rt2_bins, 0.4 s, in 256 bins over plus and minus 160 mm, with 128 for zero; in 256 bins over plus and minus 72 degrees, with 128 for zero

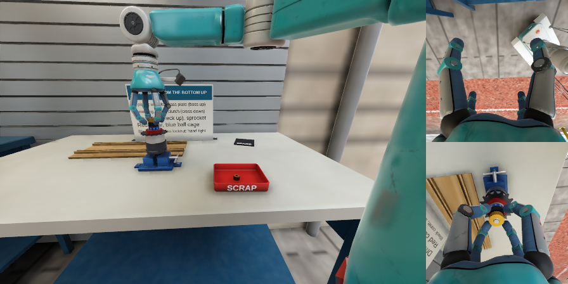R 551 -238 150, 0 0 -100, 6 100 0, 33, tips 0 -23 123, 23 0 123, 0 23 123, -24 0 123. L 471 249 131, 0 0 -100, 0 -100 0, 126, tips 0 73 123, 73 0 123, 0 -73 123, -73 0 123. Base. Head -46 18. Camera 142 -67 217, 66 -68 -32, -72 -70 0

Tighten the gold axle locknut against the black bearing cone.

0 128 128 130 129 128 213 189 128 128 128 128 128 128 128 128 128 128 128 128 128 128 128 128 128 128 0 128 128 128 128 128 128 128 128 128 128 128 128 128 128 128 128 128
